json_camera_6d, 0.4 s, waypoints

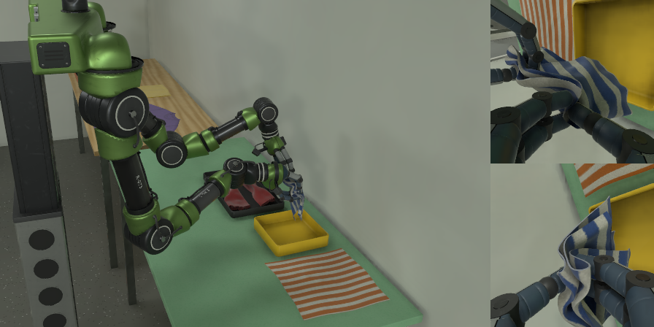R 171 95 1707, 70 50 51, -69 65 32, 0, tips 0 -6 142, 12 9 145, -12 8 145. L 146 40 1792, 40 90 -18, -17 26 95, 0, tips 0 4 143, 12 -8 145, -12 -7 146. Base. Camera 1014, 3 -90 -43
{"right": {"position": [0.171, 0.095, 1.707], "rotation": [0.175, 0.578, -0.797, -0.692, 0.648, 0.318], "gripper": 0.000, "thumb": [0.000, -0.006, 0.142], "index": [0.012, 0.009, 0.145], "middle": [-0.012, 0.008, 0.145]}, "left": {"position": [0.146, 0.040, 1.792], "rotation": [-0.899, 0.355, -0.257, -0.168, 0.262, 0.950], "gripper": 0.000, "thumb": [0.000, 0.004, 0.143], "index": [0.012, -0.008, 0.145], "middle": [-0.012, -0.007, 0.146]}, "base": [0.000, 0.000, 0.000]}

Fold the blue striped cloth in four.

{"right": {"position": [0.174, 0.089, 1.703], "rotation": [0.334, 0.548, -0.767, -0.725, 0.670, 0.163], "gripper": 0.000, "thumb": [0.000, 0.002, 0.138], "index": [0.012, 0.000, 0.142], "middle": [-0.012, 0.000, 0.142]}, "left": {"position": [0.148, 0.040, 1.794], "rotation": [-0.900, 0.351, -0.258, -0.167, 0.268, 0.949], "gripper": 0.000, "thumb": [0.000, -0.005, 0.138], "index": [0.012, -0.001, 0.142], "middle": [-0.012, 0.001, 0.142]}, "base": [0.000, 0.000, 0.000]}
